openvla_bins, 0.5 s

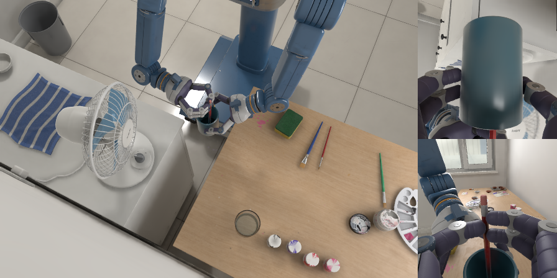R 5 -94 1050, 85 50 -18, -53 79 -30, 0, tips 0 -11 130, 12 7 131, -12 6 131. L -4 -70 1144, -87 23 44, 6 93 -37, 65, tips 0 46 146, 12 -36 138, -12 -36 138. Camera 1196, -3 -37 -93

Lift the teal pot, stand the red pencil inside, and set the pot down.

129 132 138 128 128 128 0 128 119 133 128 135 132 128 136 133 128 128 128 128 128 128 101 128 128 128 128 128 128 128 128 128
